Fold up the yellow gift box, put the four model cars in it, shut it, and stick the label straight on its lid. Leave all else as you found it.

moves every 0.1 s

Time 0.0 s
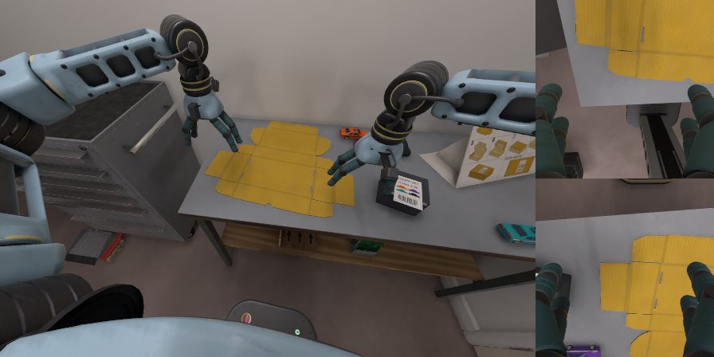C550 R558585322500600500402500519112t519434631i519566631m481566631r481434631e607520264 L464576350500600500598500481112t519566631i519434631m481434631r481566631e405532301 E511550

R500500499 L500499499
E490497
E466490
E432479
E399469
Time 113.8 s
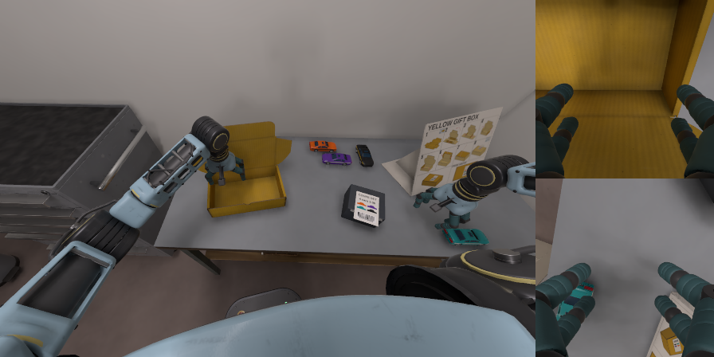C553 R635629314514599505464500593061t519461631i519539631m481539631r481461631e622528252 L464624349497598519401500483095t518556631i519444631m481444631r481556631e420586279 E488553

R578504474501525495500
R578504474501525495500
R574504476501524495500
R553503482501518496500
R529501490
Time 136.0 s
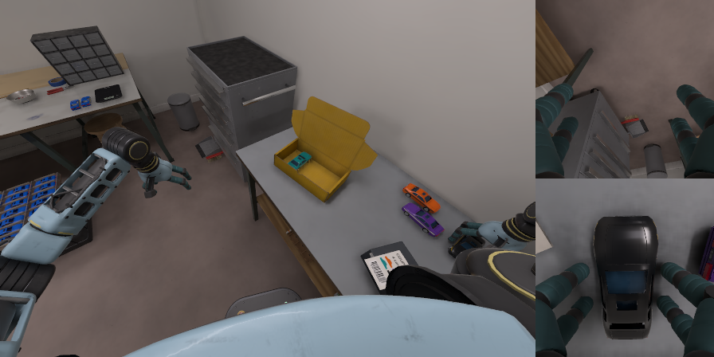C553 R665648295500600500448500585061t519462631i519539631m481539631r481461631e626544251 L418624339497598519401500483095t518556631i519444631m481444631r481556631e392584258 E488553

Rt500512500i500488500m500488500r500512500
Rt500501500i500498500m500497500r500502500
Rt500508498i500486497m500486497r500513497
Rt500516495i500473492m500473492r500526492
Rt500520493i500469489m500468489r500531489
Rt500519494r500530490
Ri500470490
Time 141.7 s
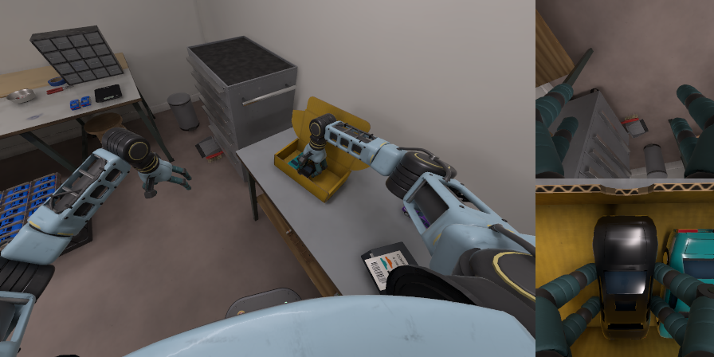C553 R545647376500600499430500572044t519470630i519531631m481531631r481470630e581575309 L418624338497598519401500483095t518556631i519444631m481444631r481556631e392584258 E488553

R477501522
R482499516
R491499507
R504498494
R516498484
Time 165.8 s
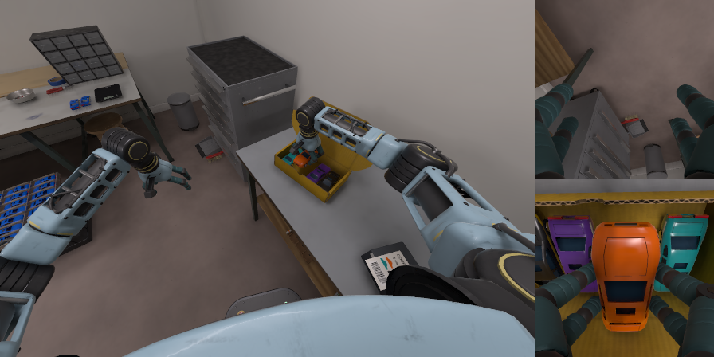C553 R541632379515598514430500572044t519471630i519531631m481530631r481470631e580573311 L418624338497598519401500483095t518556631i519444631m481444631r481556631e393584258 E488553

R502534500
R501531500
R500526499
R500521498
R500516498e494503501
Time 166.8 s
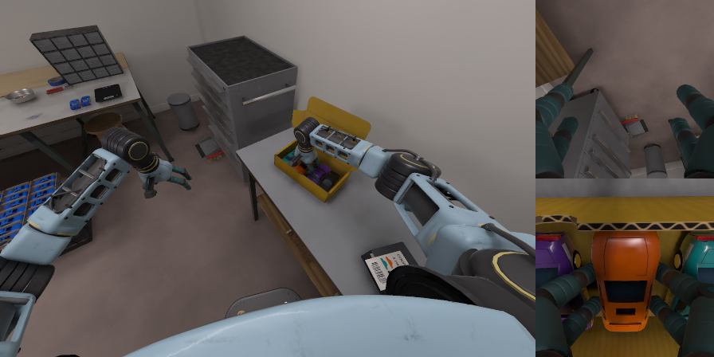C553 R542647380515598515430500571044t519471630i519531631m481530631r481470631e577577310 L418624338497598519401500483095t518556631i519444631m481444631r481556631e393584258 E488553

Rt500515496i500476493m500476493r500523493 L501483489499495488500
Rt500505499i500492498m500492498r500508498 L501466479499489476500
Rt500499500i500501500m500501500r500499500 L501453470498485467500
Rt500497500i500503500m500503500r500497500 L501451468498484465500
R501493499t500496500i500503500m500503500r500497500 L501463476498489473500
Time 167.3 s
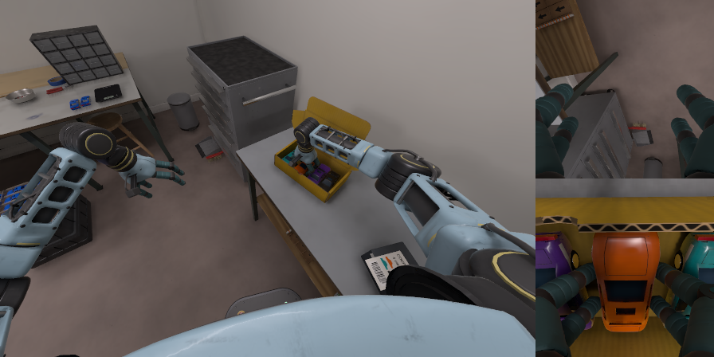C553 R542647380515598515430500571048t519469630i519533631m481533631r481468631e577577310 L420612331523596519409528470095t518556631i519444631m481444631r481556631e388582250 E488553

R501485499 L501478486
R501473500
R501465499r500499500
R501458499r500499500
R499454497500499501500 L500499498
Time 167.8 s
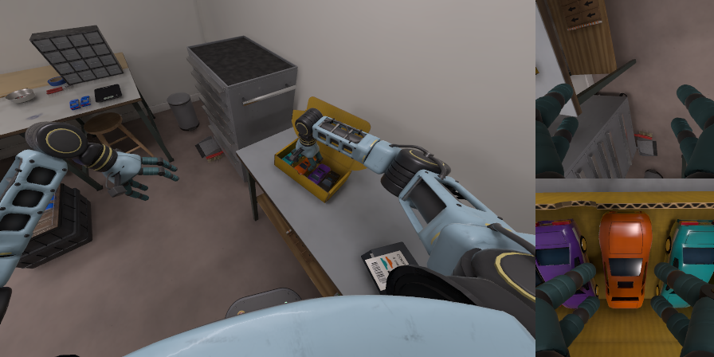C553 R542637380515598515430500571053t519466630i519535631m481534631r481466631e579574310 L420607328535592519415539465095t518556631i519444631m481444631r481556631e386582246 E488553

R494447486500495508500t500499500r500499500
R487440473500489516500
R483435462500485522500t500499500e544485483
R481433457500482525500t500499500e542484481
R480432456499482526500t500500501
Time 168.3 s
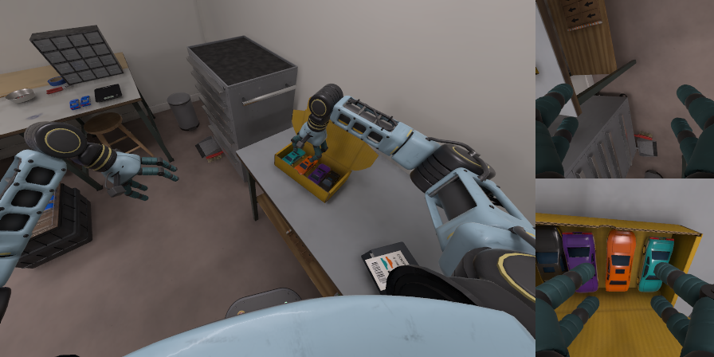C553 R536614370493598517422484561054t519465630i519535631m481534631r481466630e593568306 L420606328535592519415539465095t518556631i519444631m481444631r481556631e386582247 E488553

R481436458499482525500r500499501
R486453470499487518500
R492474482499492511500
hold
hold
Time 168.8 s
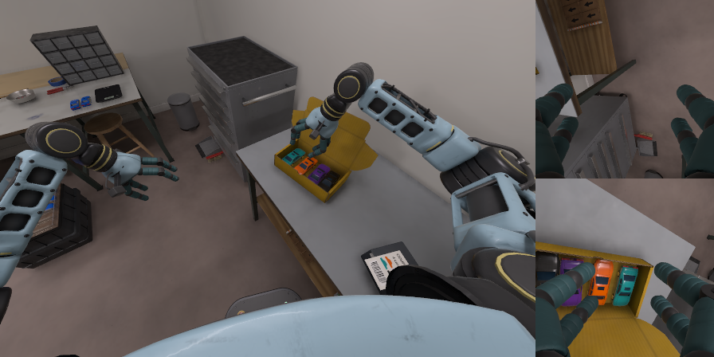C553 R530597359468594513419466548054t519465631i519535631m481535631r481465631e601565301 L420607328535592519415539465095t518556631i519444631m481444631r481556631e386582247 E488553

R500499499
hold
R500496499 L500497498
R500490499e499491501 L500491499e501492502
R500482499e499482501 L500482499e501483502
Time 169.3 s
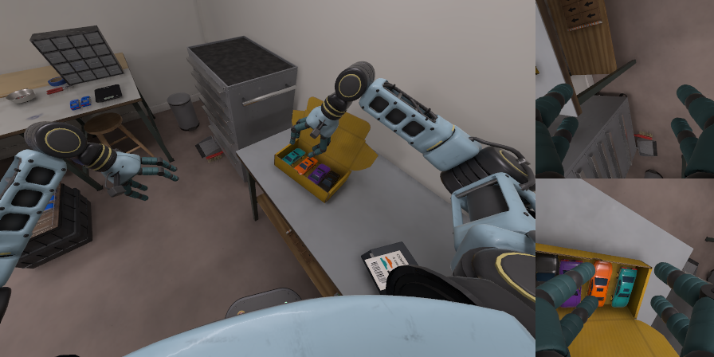C553 R530596359468594513419466548054t519465631i519535631m481535631r481465631e601565301 L420606328535592519415539465095t518556631i519444631m481444631r481556631e386582247 E488553

R500477499e499476501 L501476499e501476502
R501478498e499477501 L501477499e501477501
R501485498e499485501 L501485499e501484501
R500492499 L500493499
hold
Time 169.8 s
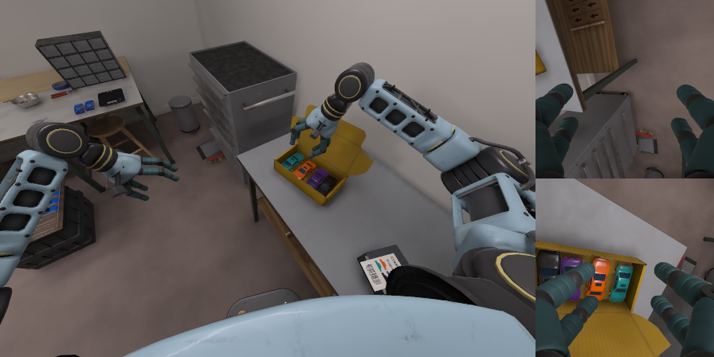C553 R530597359468594513419466548054t519465631i519535631m481535631r481465631e601565301 L420607328535592519415539465095t518556631i519444631m481444631r481556631e386582247 E488553

hold
hold
hold
hold
B501501496
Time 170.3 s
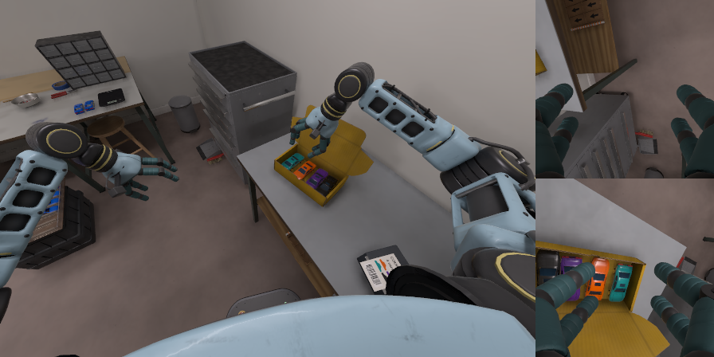C553 R530597359468594513419466548054t519465631i519535631m481535631r481465631e601565301 L420607328535592519415539465095t518556631i519444631m481444631r481556631e386582247 E488553

B504504489
B507508479
B510512469
B513515459
B516519451
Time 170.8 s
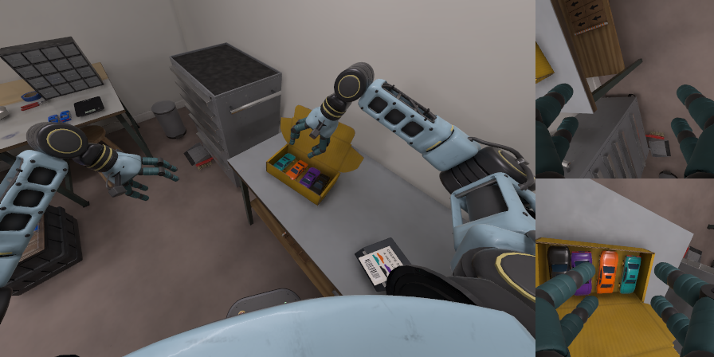C553 R530597359468594513419466548054t519465631i519535631m481535631r481465631e601565302 L420607328535592519415539465095t518556631i519444631m481444631r481556631e386582244 E488553

L500499499 B519521443
B522523436
B524525430
B526528425
B527529420
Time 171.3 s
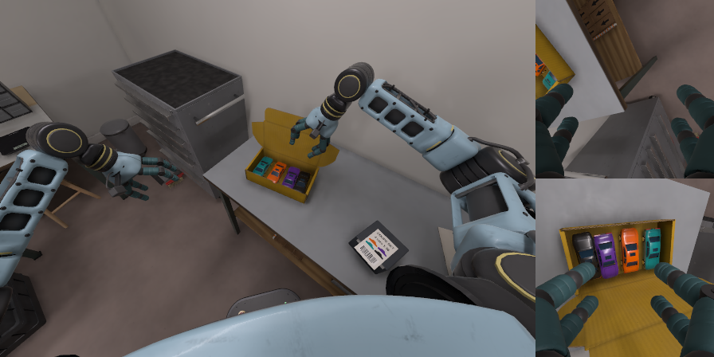C553 R530597359467594513419466548054t519465631i519535631m481535631r481465631e601565303 L420607328535592519415539465095t518556631i519444631m481444631r481556631e387582243 E488553

B529530417
B529530416
B529530416
B529530416
B528529418
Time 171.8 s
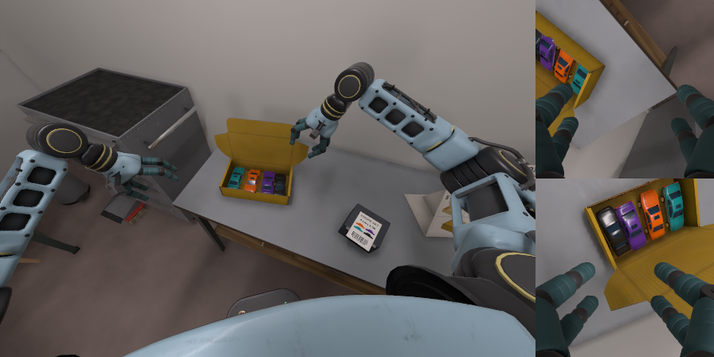C553 R530597359468594513419466548054t519465631i519535631m481535631r481465631e601565303 L420607328535592519415539465095t518556631i519444631m481444631r481556631e387582242 E488553

B527528421
B526527426
B524525431
B521523437
B518520444
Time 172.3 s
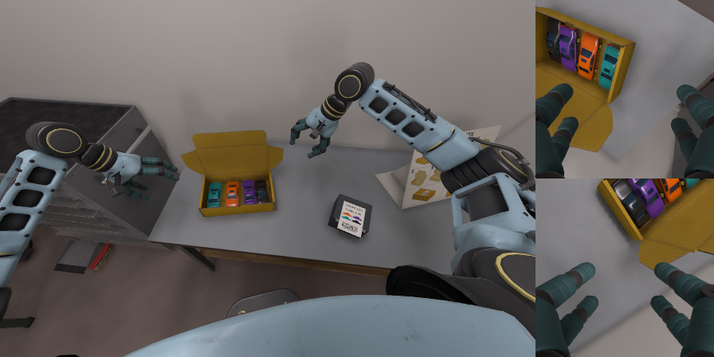C553 R530597359468594513419466548054t519465631i519535631m481535631r481465631e601565302 L420607328535592519415539465095t518556631i519444631m481444631r481556631e387582243 E488553

R502499498 B516518452
B513514461
B510511471
B506507481
B503504490
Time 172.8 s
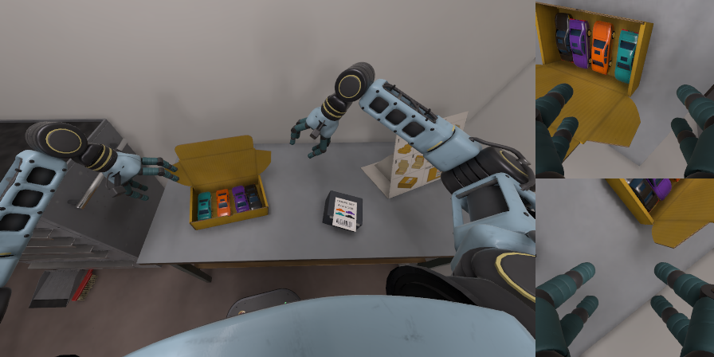C553 R530597359468594512419466548054t519465631i519535631m481535631r481465631e602565300 L420607328535592519415539465095t518556631i519444631m481444631r481556631e386582246 E488553

hold
hold
hold
hold
hold
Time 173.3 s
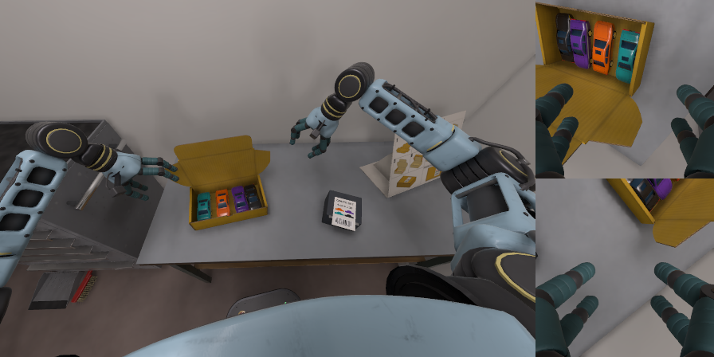C553 R530597359468594513419466548054t519465631i519535631m481535631r481465631e601565301 L420607328535592519415539465095t518556631i519444631m481444631r481556631e386582247 E488553

Lt500501500i500499500m500499500r500501500
Lt500504500i500496500m500496500r500504500
Lt500507500i500493500m500493500r500507500
Lt500508500i500491500m500492500r500508500
Lt500506500m500494500r500506500
hold
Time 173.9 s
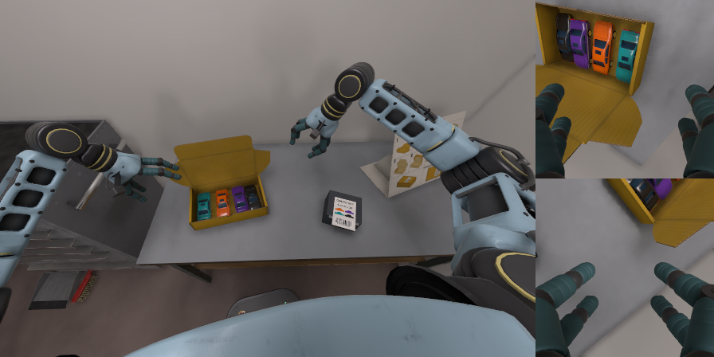C553 R530597359468594513419466548054t519465631i519535631m481535631r481465631e601565301 L420607328535592519415539465112t518566631i519435631m481435631r481565631e386582247 E488553

hold
Lm500499500
hold
Re496508501
Re491519501
Re485530501
Re479536501
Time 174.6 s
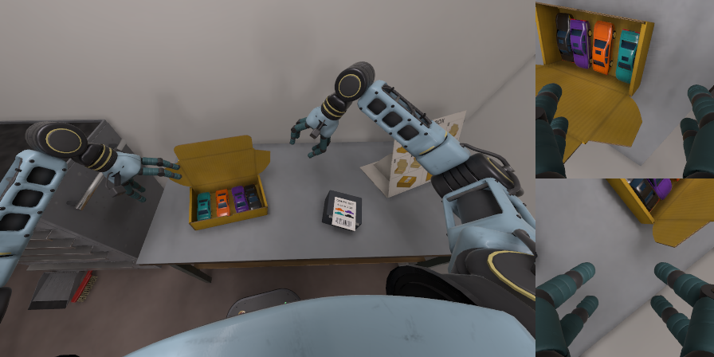C553 R530597359467594513419465547054t519465631i519535631m481535631r481465631e600569301 L420607328535592519415539465112t518566631i519434631m481434631r481566631e386582247 E488553

Re475539500
Re471539500
Re473532500
hold
hold
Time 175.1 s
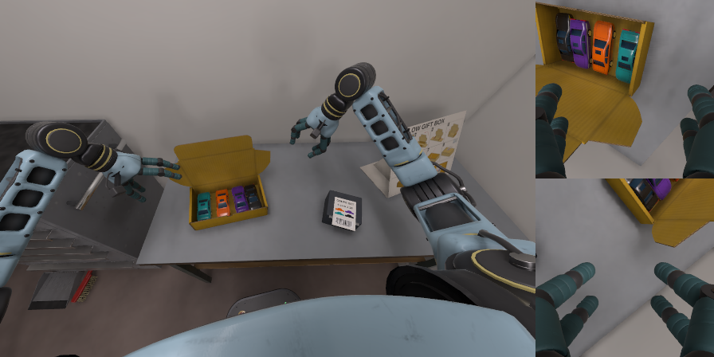C553 R530597359467594512419465548054t519465631i519535631m481535631r481465631e591583300 L420607328535592519415539465112t518566631i519434631m481434631r481566631e386582247 E488553

hold
hold
R493495484501494508500t500499500i500501500m500502500r500499500e510500493 L500484485499494488500t500497500i500504500m500504500r500496500
R486490470501488516500e518504484 L499468472498489476500t500488500i500512500m500512500r500487500
R480487457501484523500e521510477 L498454461498484466500t500488500i500512500m500512500
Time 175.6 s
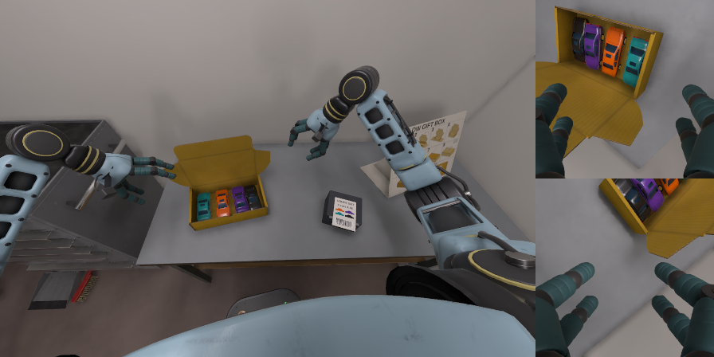C553 R527596354458590511420458542055t519465631i519536631m481536631r481464631e592584298 L420601323546586521424551459101t518558631i519441631m481441631r481558631e384582242 E488553

R478485451500482525500 L498451458498484465500t500489500i500511500m500511500r500488500
R477485451500481526500 L498463469498488474500t500489500i500511500m500511500r500489500
R478486455500482525500 L500479483t500489500i500511500m500511500r500488500
R484490469500486519500 L501492494499498493500t500489500i500511500m500511500r500488500
R491495483 Lt500490500i500511500m500511500r500489500
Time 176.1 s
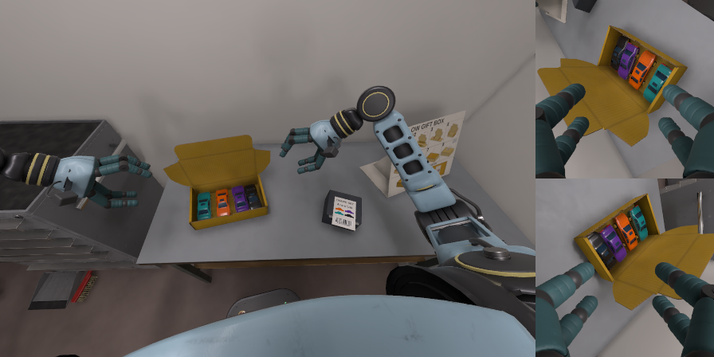C553 R519590338431573499429433524055t519464631i519536631m481536631r481464631e598590289 L420590315565571527447568450068t518541631i519457631m481457631r481541631e381580229 E488553

Lt500497500i500504500m500504500r500496500
R499499496 Lt500490498i500516498m500516498r500484498
Lt500498500i500503500m500503500r500496500
Lt500489499i500515498m500516498r500484498
Lt500502500i500497500m500497500r500505500
